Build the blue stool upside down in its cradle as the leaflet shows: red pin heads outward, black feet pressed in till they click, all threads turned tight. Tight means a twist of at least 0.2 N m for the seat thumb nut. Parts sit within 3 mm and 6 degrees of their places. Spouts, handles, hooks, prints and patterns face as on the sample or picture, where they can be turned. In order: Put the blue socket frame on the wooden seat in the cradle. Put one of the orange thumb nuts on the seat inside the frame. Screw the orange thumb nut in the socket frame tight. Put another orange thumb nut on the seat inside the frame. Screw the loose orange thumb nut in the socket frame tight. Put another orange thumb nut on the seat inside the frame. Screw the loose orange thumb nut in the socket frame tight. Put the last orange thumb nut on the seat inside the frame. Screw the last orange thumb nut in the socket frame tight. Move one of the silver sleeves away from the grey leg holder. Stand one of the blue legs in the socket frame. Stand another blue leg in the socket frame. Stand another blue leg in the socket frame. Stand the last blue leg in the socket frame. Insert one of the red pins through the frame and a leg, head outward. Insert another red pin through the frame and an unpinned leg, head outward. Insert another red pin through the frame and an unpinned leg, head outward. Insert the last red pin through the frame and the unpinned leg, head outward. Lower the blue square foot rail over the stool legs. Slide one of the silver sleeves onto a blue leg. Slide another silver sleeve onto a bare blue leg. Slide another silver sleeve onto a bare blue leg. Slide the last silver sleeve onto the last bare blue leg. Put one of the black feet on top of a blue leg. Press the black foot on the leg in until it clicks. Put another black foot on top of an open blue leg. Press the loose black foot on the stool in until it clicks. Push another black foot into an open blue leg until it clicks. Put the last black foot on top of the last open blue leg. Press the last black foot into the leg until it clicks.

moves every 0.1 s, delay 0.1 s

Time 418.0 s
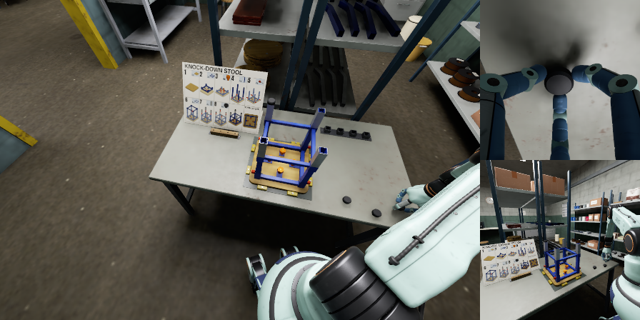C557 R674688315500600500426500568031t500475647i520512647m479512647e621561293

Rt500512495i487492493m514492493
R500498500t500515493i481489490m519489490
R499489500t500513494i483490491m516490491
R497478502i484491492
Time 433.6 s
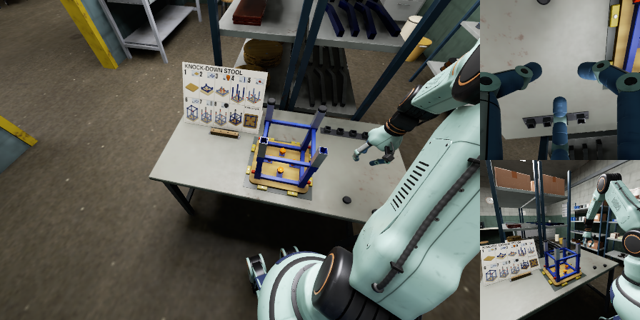C557 R622644343499600500437500577047t500468646i527515646m473516646e578524295

R522537470499503499500
R522537470499503500500
R522537470500503500500
R522536469500503499500
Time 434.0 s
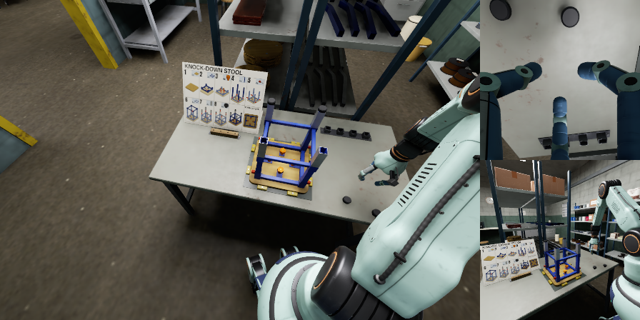C557 R631660330499600499440500580047t500468646i527515646m473516646e589531297

R523536468500503499500
R523535469500503499500
R523533470500503499500
R521530472500503499500
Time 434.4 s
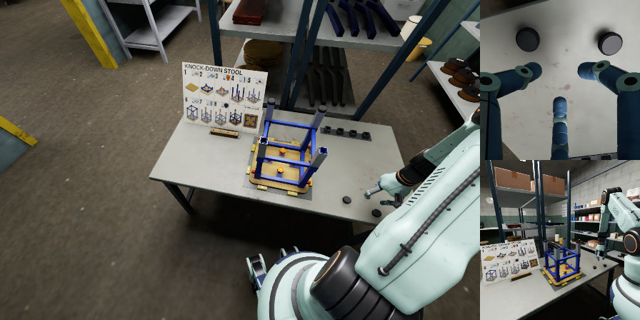C557 R641676316499600499444500583047t500468646i527515646m473516646e601539296

R516523478
R511516484499502500500
R505508492
hold
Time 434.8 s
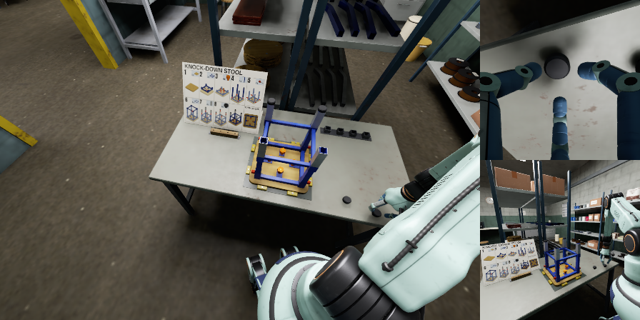C557 R646683309499600499446501584047t500468646i527515646m473516646e608545295

R500500500
hold
R500501500
R499505497501500499500
R498509495
R498512496501500500500
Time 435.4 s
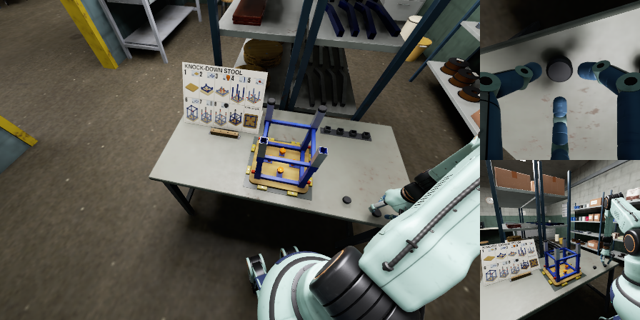C557 R646685308500600500446501584047t500468646i527515646m473516646e609545295

R499512498
R500507500
R500502500
hold
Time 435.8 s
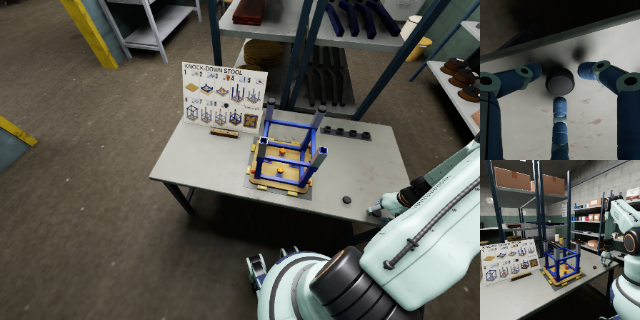C557 R646689308500600500446500584047t500468646i527515646m473516646e610548296

hold
Rt500506500i495498500m505497500
Rt500503499i497498499m504498499
Rt500514495i483490493m517490493
Rt500504500i497498500m504498500
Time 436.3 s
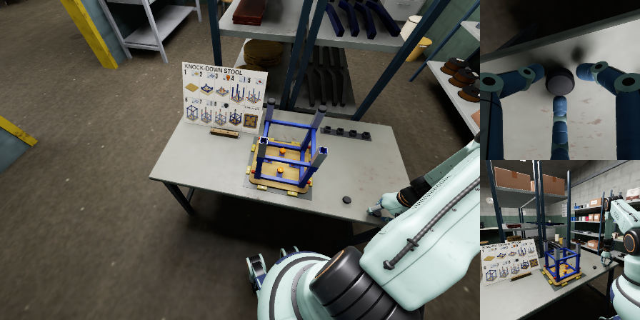C557 R646688308500600500446500584039t500473646i524514646m476514646e610548296

Ri499500502
Rt500505498i492496497m508495497
Rt500519491i475486485m524486485
Rt500529482i464479471m535480471
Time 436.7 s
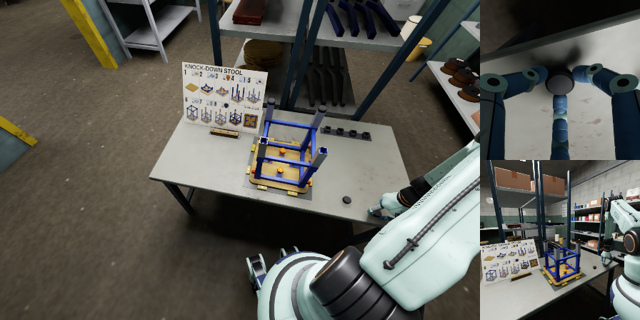C557 R646688308500600500446500584028t500477645i519511645m481511645e610548296

R500498500i466481473m534481473
R499488501m533481474
R497476502t500527484
R488465507
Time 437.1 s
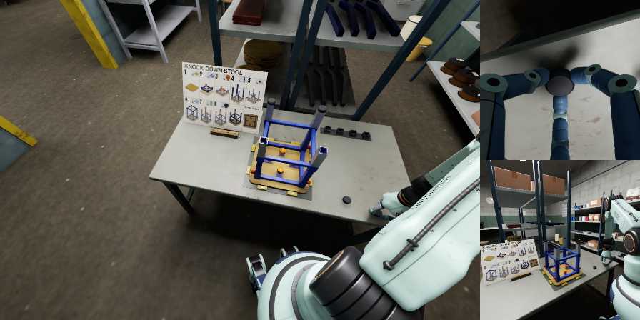C557 R645685308500600500446500584026t500479644i518510644m483510644e608544294

R478458512500502500500t500526485
R472456515500503500500
R469458517500503500500
R467459518500504501500
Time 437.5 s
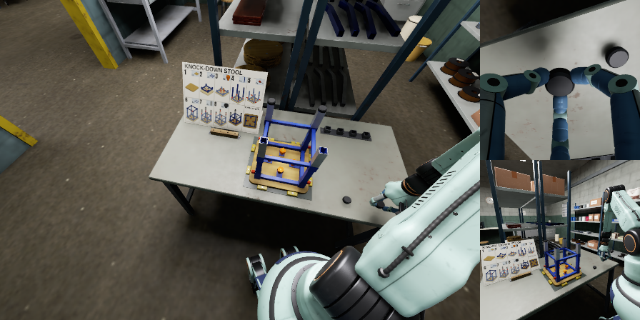C557 R636667313501600501448500586026t500479644i518510644m483510644e593529292

R466460518500504501500
R466461518500504501500
R466461518499504501500
R465461519499504501500
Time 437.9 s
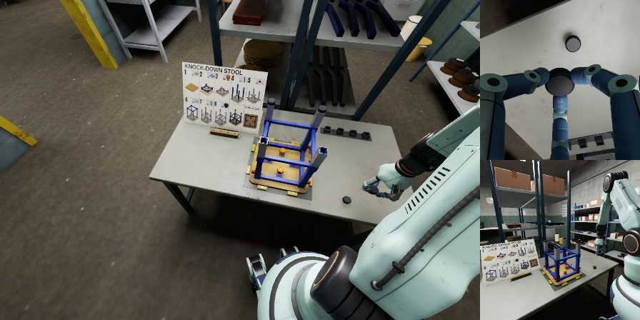C557 R621650321501600500454500589026t500479644i518510644m483510644e576518287

R465461519500504501500
R466461518500503501500
R466460517500503501500
R466461517500504500500
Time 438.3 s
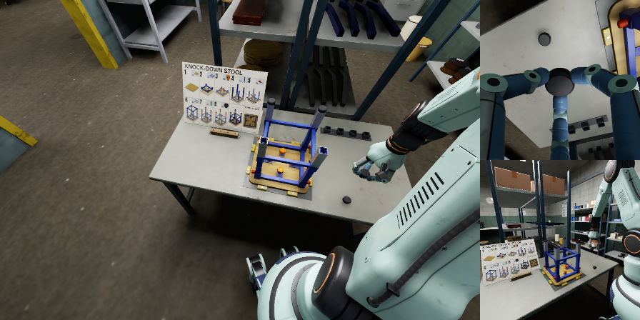C557 R606632329501600500459500591026t500479644i518510644m483510644e562511279

R465462517500504501500
R462463517500504501500
R459468516500504501500
R456477515500503501500
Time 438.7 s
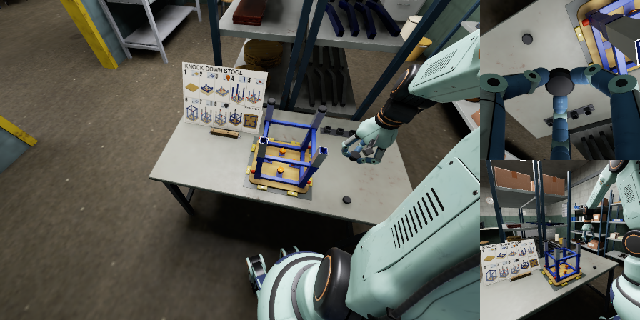C557 R590616336501600500465500594026t500479644i518510644m483510644e553508270

R456488514500503501500
R463496511500503501500
R475502507
R487503503
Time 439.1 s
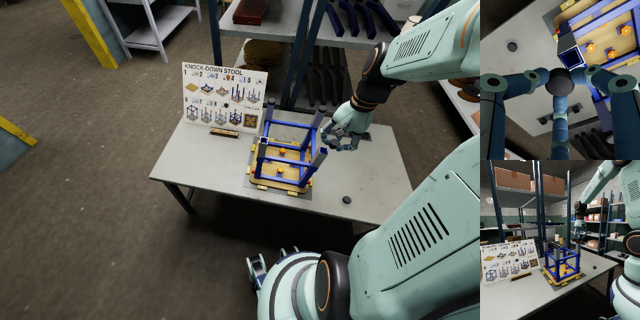C557 R573611341501600500469500595026t500479644i518510644m483510644e550507269

hold
R500500501
hold
R500501500
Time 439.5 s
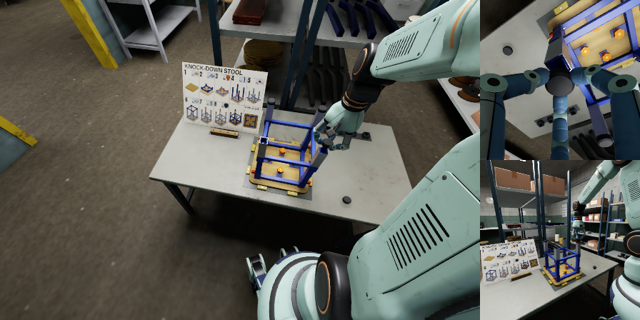C557 R571612342500600500469500595026t500479644i518510644m483510644e550507269

R500505498499500501500
R500510496498500502500
R501512497
R501510499
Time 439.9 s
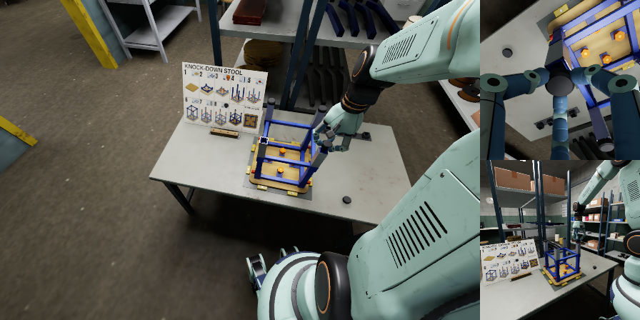C557 R570615341498600498469501595026t500479644i518510644m483510644e550508271

R500506499
hold
hold
Ri467480473m532480475
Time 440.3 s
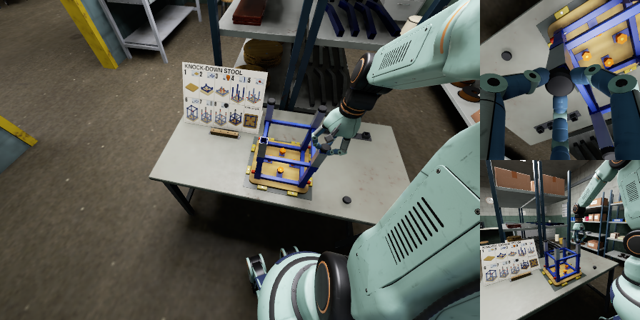C557 R571617341498600498469501595026t500479644i518510644m482510644e551508272

hold
R500503500
R500506500
R500507500
R500507500
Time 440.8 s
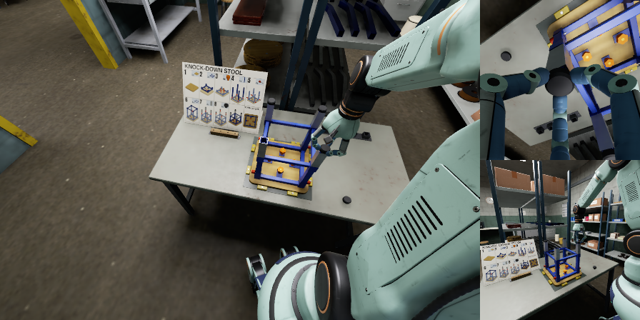C557 R571619341498600498469501595026t500479644i518510644m482510644e551508273

hold
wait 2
R500507500
R500509500
Rm533481475
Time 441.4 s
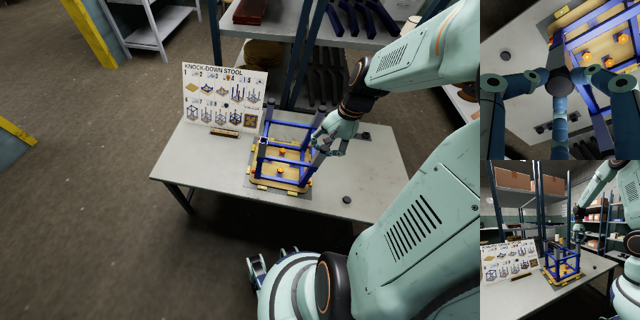C557 R571619341499600499469501595025t500479644i518510644m483510643e551508273

hold
R500509500
hold
hold
R500511500
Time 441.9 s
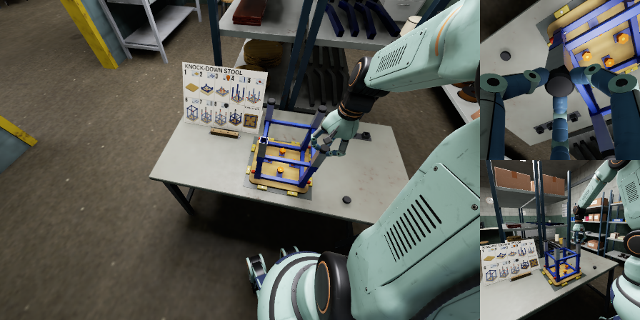C557 R571619341499600499469501595025t500479644i518510644m483510643e551508273

R500512500
R500512499
hold
hold
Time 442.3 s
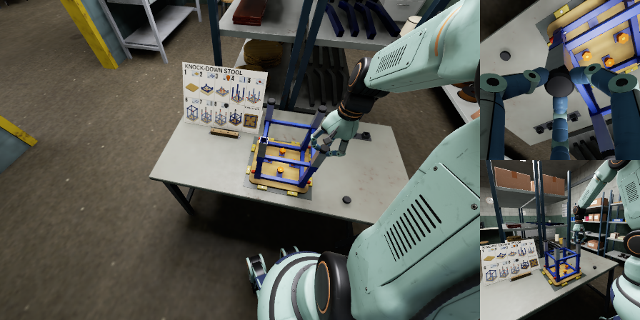C557 R571619341499600499469501595025t500478644i518509643m483510643e551508273

R500514500
R500515500
R500515499
hold
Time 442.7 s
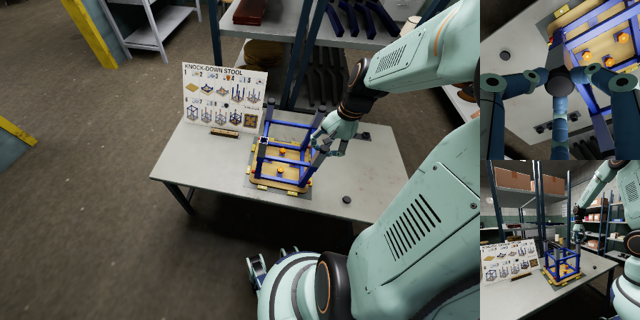C557 R571619341499600499469501595025t500478644i519509643m483510642e551508274

hold
R500506500
R500499501500500500500
R501498501
hold
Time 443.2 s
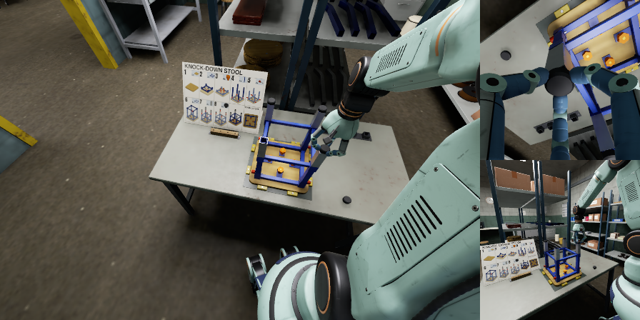C557 R571619341499600499469501595026t500478644i519509644m483510643e551508272

R500499500
hold
hold
hold
hold
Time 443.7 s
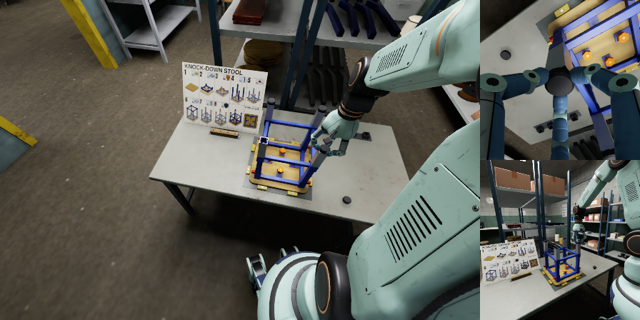C557 R571619341499600499469501595026t500478644i519509644m483510643e551508272

hold
hold
hold
hold
Ri466482474m533481473
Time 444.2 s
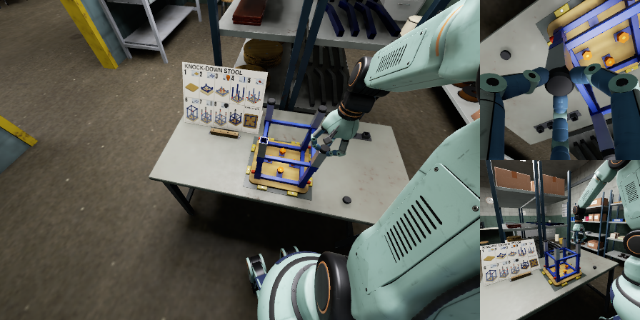C557 R571619341499600499469501595026t500478644i519509644m483510643e551508272

hold
hold
hold
hold
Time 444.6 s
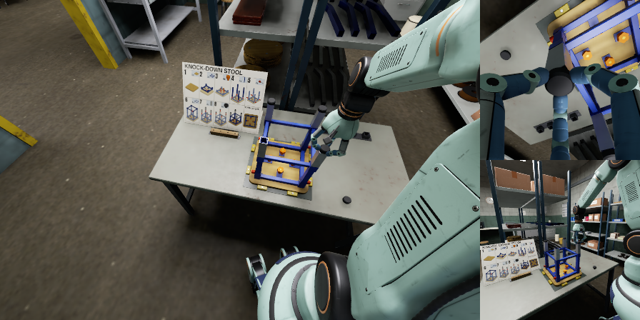C557 R571619341499600499469501595026t500478644i519510644m483510643e551508273

hold
hold
hold
hold
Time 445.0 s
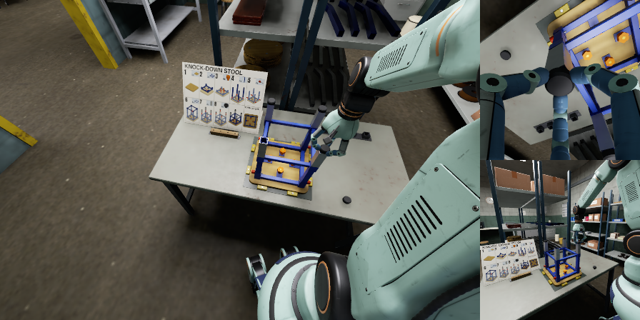C557 R571619341499600499469501595026t500478644i519510644m483510643e551508273

hold
hold
hold
hold
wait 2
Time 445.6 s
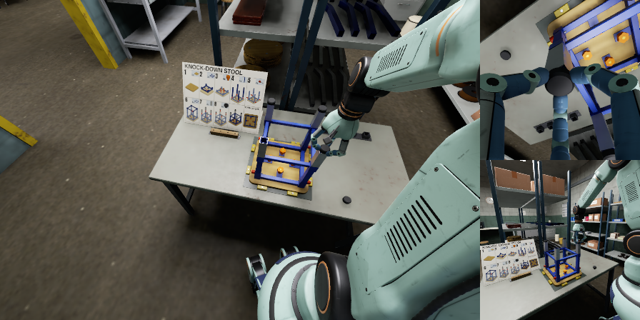C557 R571619341499600499469501595026t500478644i519510644m483510643e551508273

hold
hold
hold
hold
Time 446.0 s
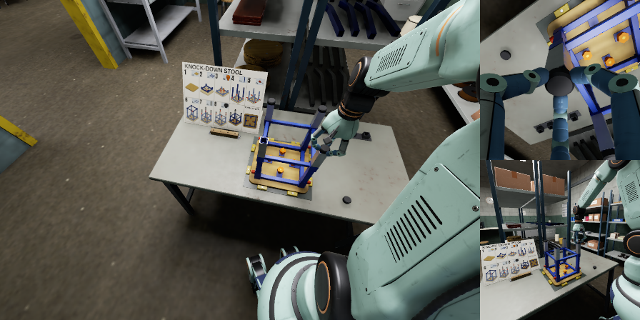C557 R571619341499600499469501595026t500478644i519510644m483510643e551508273

hold
hold
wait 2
Rt500514494i481489490m519489489
R500500500t500500501i499500500m501500500
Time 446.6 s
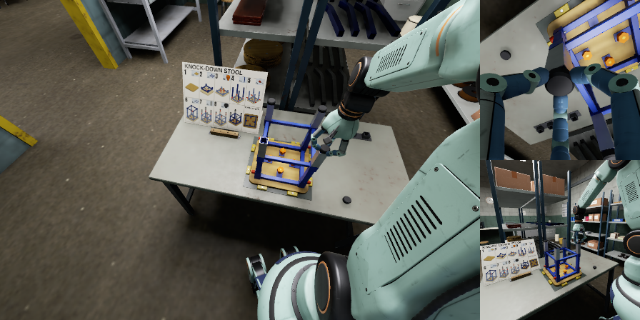C557 R571619341499600499469501595026t500478644i519510644m483510643e551508272

Rt500498500i501501500m498501500
R500498500t500496500i503502500m497502500
R500489501m497501499
R503478500m498501500
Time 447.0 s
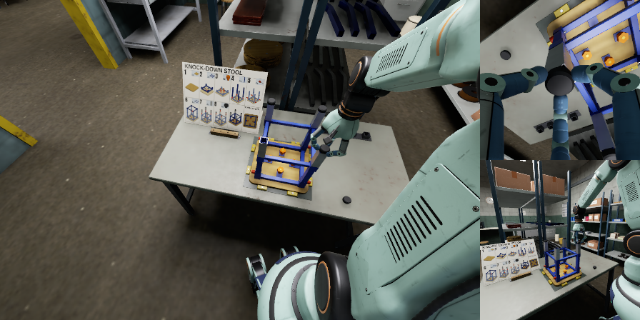C557 R571618341499600499469501595032t500475645i522511645m480512644e551508271

R516473494t500498500i503502500m496502501
R530477488t500497501i504503501m495503502
R540494485t500496501i504504501m495503502
R544514484t500496502i503503502m496502502
